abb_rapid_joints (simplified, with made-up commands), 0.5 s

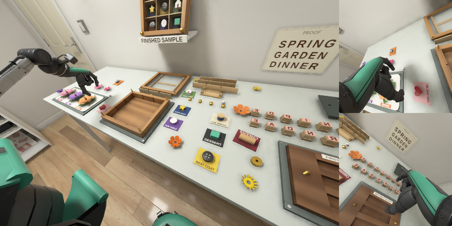R joints 125 73 -84 130 -101 85 -122, 481 -216 970, 0 0 -100, 100 -1 0, 57, tips 15 -2 124, 15 96 125, 6 43 74, -10 40 66, -22 39 59. L joints 110 109 -80 91 84 -66 8, 416 669 916, 1 -1 -100, -89 -45 -1, 42, tips 16 -6 121, 15 -84 117, 6 -43 74, -10 -40 66, -22 -39 60. Torso joints 131. Base. Head 31 30. Camera 200 47 1168, 57 45 -68, 50 -86 -15
T_ROB_R: MoveAbsJ [125.0,72.7,-83.8,130.4,-101.4,85.2,-121.9], v10, fine, tool0;
T_ROB_R: g_MoveTo 57.0;
T_ROB_R: Set_thumb [15.1,-2.3,124.0];
T_ROB_R: Set_index [14.9,95.9,125.0];
T_ROB_R: Set_middle [6.2,43.4,73.8];
T_ROB_R: Set_ring [-9.5,39.9,65.7];
T_ROB_R: Set_little [-21.6,39.2,59.2];
T_ROB_L: MoveAbsJ [110.5,109.3,-80.4,90.7,84.2,-66.5,8.5], v10, fine, tool0;
T_ROB_L: g_MoveTo 42.3;
T_ROB_L: Set_thumb [15.5,-6.3,120.9];
T_ROB_L: Set_index [15.4,-83.8,117.4];
T_ROB_L: Set_middle [6.2,-43.4,74.1];
T_ROB_L: Set_ring [-9.8,-39.9,65.8];
T_ROB_L: Set_little [-21.6,-38.8,59.8];
Set_torso [131.1];
Set_base [0.0,0.0,0.0];
Set_head [31.2,29.7];

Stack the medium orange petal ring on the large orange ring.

T_ROB_R: MoveAbsJ [125.5,72.7,-83.4,130.4,-101.0,85.6,-122.0], v10, fine, tool0;
T_ROB_R: g_MoveTo 57.3;
T_ROB_R: Set_thumb [15.2,-2.9,124.0];
T_ROB_R: Set_index [15.0,96.1,125.0];
T_ROB_R: Set_middle [6.2,43.4,74.0];
T_ROB_R: Set_ring [-9.6,39.8,65.7];
T_ROB_R: Set_little [-21.3,39.3,58.4];
T_ROB_L: MoveAbsJ [109.3,108.4,-79.3,109.8,80.8,-68.2,22.4], v300, fine, tool0;
T_ROB_L: g_MoveTo 31.2;
T_ROB_L: Set_thumb [14.8,-14.6,110.4];
T_ROB_L: Set_index [15.5,-78.0,109.5];
T_ROB_L: Set_middle [6.2,-43.5,73.4];
T_ROB_L: Set_ring [-9.8,-39.9,65.7];
T_ROB_L: Set_little [-21.0,-38.8,58.8];
Set_torso [128.6];
Set_base [0.0,-0.1,0.0];
